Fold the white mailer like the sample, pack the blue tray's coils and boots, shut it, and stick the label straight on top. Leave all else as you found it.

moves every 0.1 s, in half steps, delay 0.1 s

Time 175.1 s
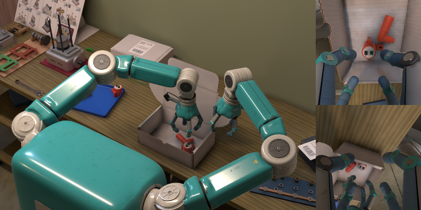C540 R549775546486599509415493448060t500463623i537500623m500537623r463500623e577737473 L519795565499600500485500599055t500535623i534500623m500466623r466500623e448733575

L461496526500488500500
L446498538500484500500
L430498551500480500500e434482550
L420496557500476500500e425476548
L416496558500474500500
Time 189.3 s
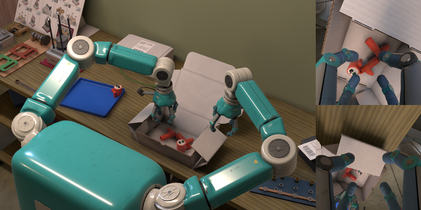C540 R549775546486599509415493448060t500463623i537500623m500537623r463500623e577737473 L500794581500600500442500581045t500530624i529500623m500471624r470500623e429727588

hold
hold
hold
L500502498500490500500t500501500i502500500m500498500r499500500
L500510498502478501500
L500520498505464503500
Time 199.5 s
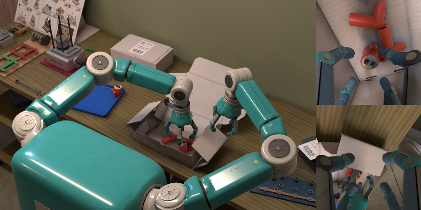C540 R549775546486599509415493448060t500463623i537500623m500537623r463500623e577737473 L515808567500600499517501599060t500537623i537500623m500463623r464500623e445741581

L500532498
L500528498
L500522498
L500514498
hold
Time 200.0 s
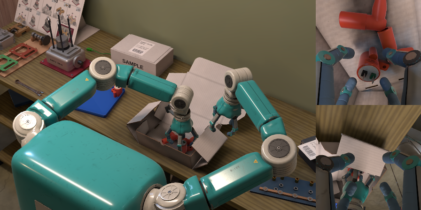C540 R549775546486599509415493448060t500463623i537500623m500537623r463500623e577737473 L515816567500600499518501598060t500537623i537500623m500463623r464500623e446746581

hold
hold
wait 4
Lt500495500i495500500m500505500r505500500
hold
Lt500495500m500505500
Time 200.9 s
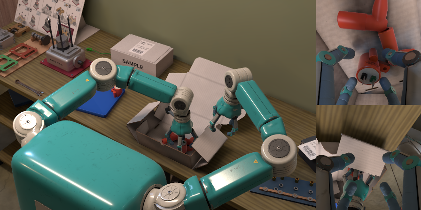C540 R549775546486599509415493448060t500463623i537500623m500537623r463500623e577737473 L515817567500600499518501598053t500533623i533500623m500466623r467500623e446746581

Lt500495500i496500500m500505500r504500500
Lt500495500i496500500m500505500r504500500
Lt500495500i496500500m500505500r504500500
Lt500495500i496500500m500505500r504500500
Lt500495500i496500500m500505500r504500500
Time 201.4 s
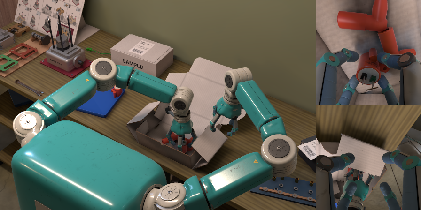C540 R549775546486599509415493448060t500463623i537500623m500537623r463500623e577737473 L515817567500600499518501598040t500527623i529500623m500472623r472500623e446746581

L498496499t500501500i496500500m500505500r504500500
Li496500500m500499500r504500500
Li496500500r499500500
Li496500500m500499500r499500500
Li496500500
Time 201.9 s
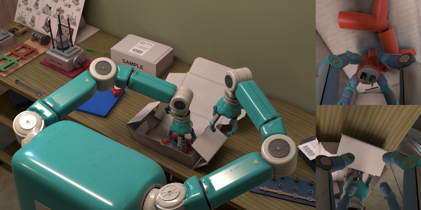C540 R549775546486599509415493448060t500463623i537500623m500537623r463500623e577737473 L515816567500600499518501598040t500527623i523500623m500473623r474500623e446745581

Li496500500
Li495500500
Li498500500
Lt500493498i492500496m500510496r510500497
Lt500489496i486500493m500517494r517500494
Lt500489496i485500492m500517493r517500493
Lt500490495i483500491m500518492r519500492
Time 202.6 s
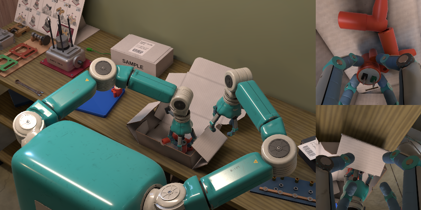C540 R549775546486599509415493448060t500463623i537500623m500537623r463500623e577737473 L515816567500600500518500598033t500522622i518500623m500476623r475500623e446745581

Lt500491496m500518492
L500498498i483500491r519500491
Lt500490496i482500491m500519492r520500491
Li482500490m500519491
Li481500490m500520491
Lr521500491
Lt500489495i481500489m500521490r521500490
Li480500489r522500490
Lt500488495m500522490
Li479500488r523500489
Lt500488494m500523489
L498496499t500487494i478500487r524500488
L496496501500502500500m500524488
L492494502500508500500i477500487r525500488
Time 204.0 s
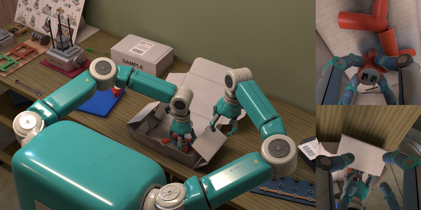C540 R549775546486599509415493448060t500463623i537500623m500537623r463500623e577737473 L515816567500600500519500598032t500522622i518500622m500476622r475500623e446745581

L486492503500518500500
L483492504500526500500e488490509
L481494505500534500500
L482496502502534500500
L484498504502530500500
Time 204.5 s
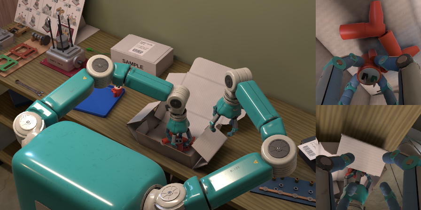C540 R549775546486599509415493448060t500463623i537500623m500537623r463500623e577737473 L511816568499600500542500591032t500522622i518500622m500476622r475500623e443744584

L488498501500522500500
L492498500500512500500
L496498499500506498500
hold
L500498498500500500500
